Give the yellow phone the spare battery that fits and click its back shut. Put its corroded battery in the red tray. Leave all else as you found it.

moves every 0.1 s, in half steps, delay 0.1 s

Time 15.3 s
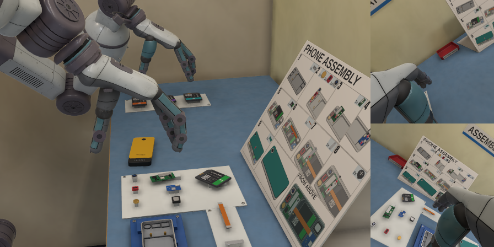C523 R475585440501600500599499510119t521486652i530630654m506630655e377475365 L480598570499600500400499490119t521514652i530370654m506370654e399626623

hold
R500494500e498506492 L500494500
R500482500e495514478 L500482500e500486496
R500468500e495512472 L500468500e500472496
R500456498500500498500e493502474 L500456498e502460496
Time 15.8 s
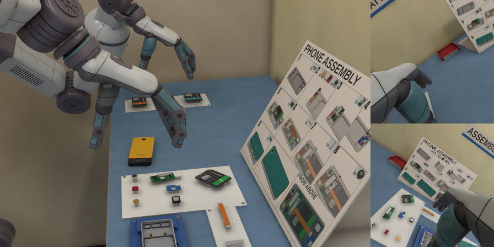C523 R475582440501600500599499510119t521486652i530630654m506630655e376476363 L480595570500600500400500490119t521514652i530370654m506370654e400625622

R500446500e491492478 L500446500500500498500e506454496
R500448502e493484484 L500446500e506456494
R500456502e497480488 L500454502e502458494
R500460500e498478490 L500460502e498460496
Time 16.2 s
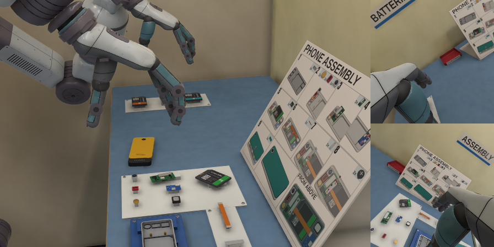C523 R475570440502600500599498510119t521486652i530630654m506630655e374473358 L480583570501600500400501490119t521514652i530370654m506370654e401613621

R500462498e498476492 L500462500e496460496
R500458500e498474492 L500458498e498458494
R500456500e500472494 L500458500e498458494
R500460500e500472494 L500462500e494460494
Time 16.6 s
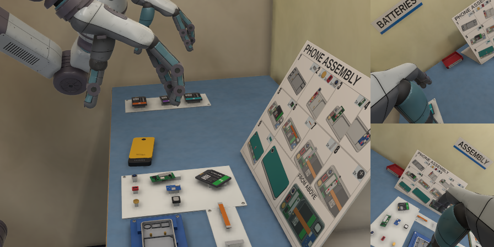C523 R475562440502600500599498510119t521486652i530630654m506630655e374469357 L480575570501600500400501490119t521514652i530370654m506370654e400607620

R500464500e502472494 L500464500e492460494
R500468500e504472496 L500468500e488462495
R500480500e508476496 L500480500500500502500e480470495
R500496502500500502500e510492496 L500496500e486486495
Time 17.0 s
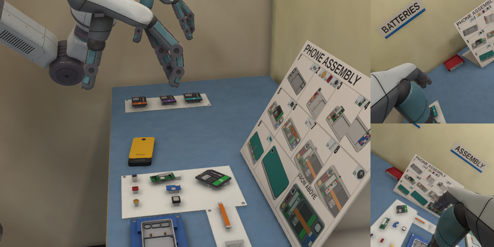C523 R475554440501600500599499510119t521486652i530630654m506630655e375462355 L480567570500600500400500490119t521514652i530370654m506370654e398596619

L500504500
hold
R502494500
hold
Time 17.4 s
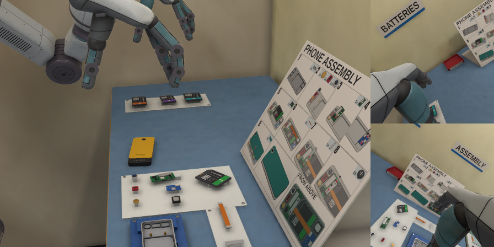C523 R475555440500600500599500510119t521486652i530630654m506630655e376462355 L480568570499600500400499490119t521514652i530370654m506370654e396597619

hold
B500498500
B499493500
B499487500
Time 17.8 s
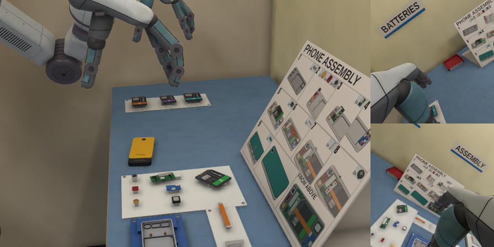C523 R475554440501600500600499510119t521486652i530630654m506630655e375462355 L480568570499600500400500490119t521514652i530370654m506370654e397597618

B498482500
B498478500
B497473500
B497470500
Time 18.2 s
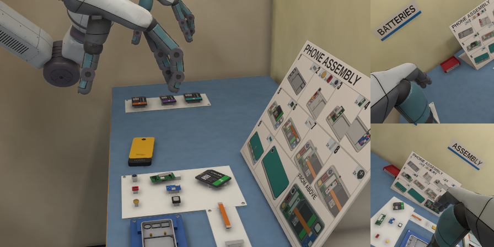C523 R475554431501600500600499510119t521486652i530630654m506630655e375462348 L480568561500600500400500490119t521514652i530370654m506370654e397597611

B497467500
B497465500
L500500498 B497464500
B496464500
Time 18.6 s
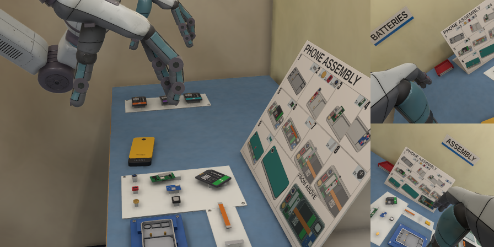C523 R475554417501600500600499510119t521486652i530630654m506630655e376462334 L481568546499600500400500490119t521514652i530370654m506370654e397596597

B496464500
B496465500
B497466500
B497469500
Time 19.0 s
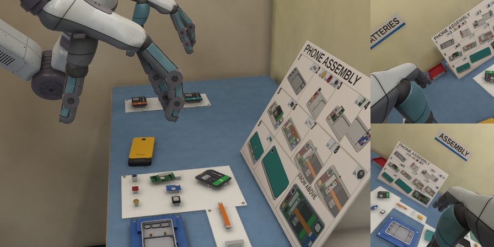C523 R475554401501600500600499510119t521486652i530630654m506630655e376462318 L480568531500600500400500490119t521514652i530370654m506370654e397597581

B498473500
R500500502 B498477500
B498482500
B498487500
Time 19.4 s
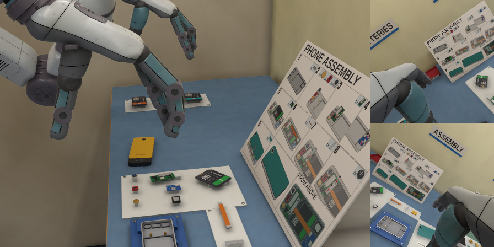C523 R475555389501600500600499510119t521486652i530630654m506630655e376462306 L481568519499600500400500490119t521514652i530370654m506370654e397596569

B499492500
hold
hold
hold
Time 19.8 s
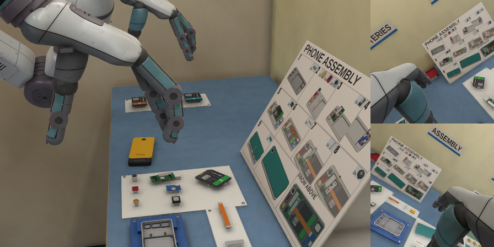C523 R475554386501600500599499510119t521486652i530630654m506630655e376462302 L481567516500600500400500490119t521514652i530370654m506370654e397596565

Rt509505502i500504498m500501500
Rt546532501i502518492m500511498
Rt572569484i504529484m500528494
Rt563600459i506536476m500542485
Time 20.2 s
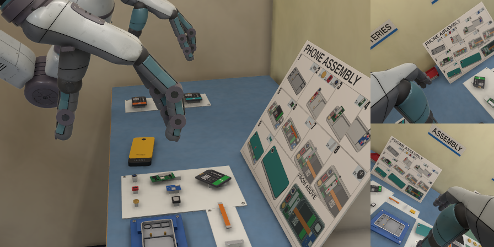C523 R475554387501600500600499510116t550502655i531641649m506637654e376462302 L481568517500600500400500490119t521514652i530370654m506370654e397597565

Rt515608442i506530475m501545475
Rt480579453i504521480m501530478
Rt476539477i501505495m501512490
Rt486511495i501501499m500498501
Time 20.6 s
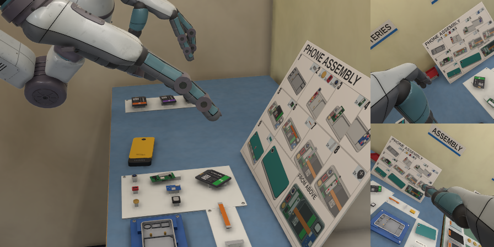C523 R475554387501600500600499510040t584620596i537674624m506686629e376462302 L481568517499600500400500490119t521514652i530370654m506370654e397597565

Rt493496508i502490509m500468521
Rt489486517i503477518m500400518
Rt480478520i502467522m501372469
Rt472477514i502476515m501404434
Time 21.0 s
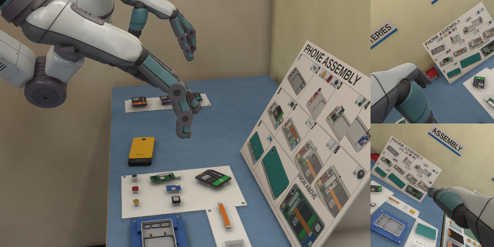C523 R475554387501600500600499510000t566612611i540652642m507588647e376462302 L481568517500600500400500490119t521514652i530370654m506370654e397597565

Rt478485507i500484508m501461438
Rt487495501i500493503
Rt497497501m500499492
Rt500498501m500500493
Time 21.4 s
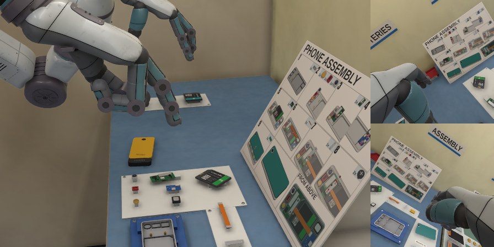C523 R475554387501600500599499510000t544599617i540637649m508549586e376462302 L481568517500600500400500490119t521514652i530370654m506370654e397596565

Rt501497501 L496506502t500497501i500503501m500504500e491496514
Rt499498500 L490518506500502500500t500493501i500507501m500507500e478490539
Rt500499500 L481534513500504500500t500490501i500510501m500510500e455488566
L469554519500506500500t500489500i500510500m500511500e431492575
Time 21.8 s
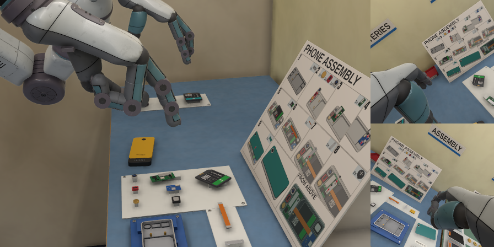C523 R475555386501600500599499510000t544596617i540636649m508550580e376462302 L479570517499600501400499491113t522509653i530376655m506375654e395595569

L459566524498508498500t500490500i500510500m500511500e411508562
L453578526498508500500t500490500i500510500m500511500
L455578524498508500500t500489500i500511500m500511500
L459572524500508500500t500489500i500510500m500511500
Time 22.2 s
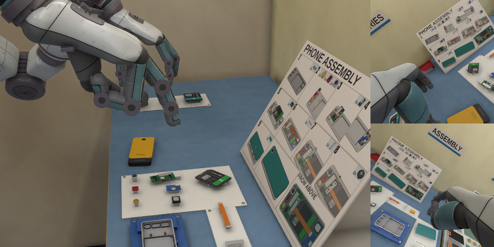C523 R475554387501600500599499510000t544596617i540636649m508550580e376462302 L470585522499600500400499497086t522496653i530389655m506389654e377597582

L467556519500506500500t500495500i500501500m500501500
L479538513500504500500t500486500i500507500m500504500
L488522507t500499500i500502500
Lt500498500i500502500m500502500
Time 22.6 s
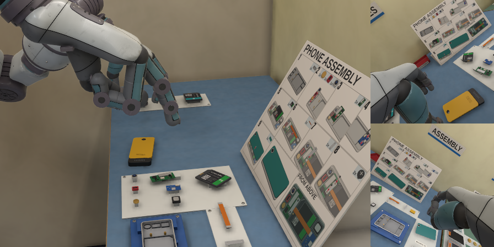C523 R475554387501600500599499510000t544596617i540636649m508550580e376462302 L464596526500600500400500501067t522483653i530397655m506395654e361600587

L500502500t500504500i500499500m500501500
hold
Lm500501500
hold
R500502498
R500502494
R500504490500502500500
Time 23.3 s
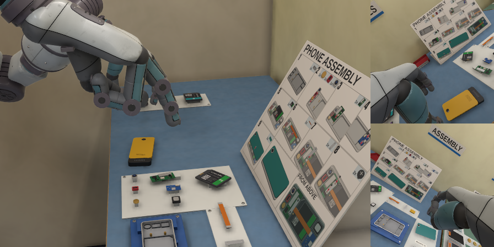C523 R475555386501600500599499510000t544596617i540636649m508550580e375463301 L464597526500600500400500501068t522486653i530397655m506398655e360600588

R499506486
R497508484500502500500e489526484
R497510480500502500500e487534481
R497512478500502500500e485534481
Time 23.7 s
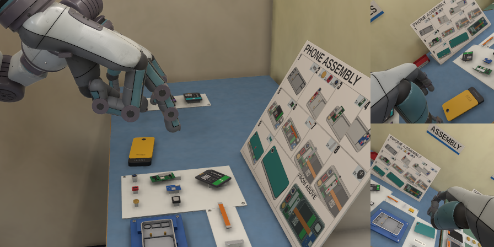C523 R475556384501600500600499509000t544596617i540636649m508550580e374466300 L464597526500600500400500501068t522486653i530397655m506398655e360600588

R497514476500502500500e483536481
R495518476500504500500e483544479
R495520476e483546479
R495522476502502502500e481548479
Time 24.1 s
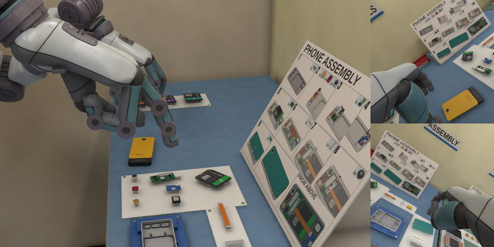C523 R474559379500600501600499507000t544596617i540636649m508550580e370474295 L464597526500600500400500501068t522486653i530397655m506398655e360600588

R493526476e481556479
R493530478500502502500e483562479
R493532480500502502500e487568483
R493536484502502502500e485574483
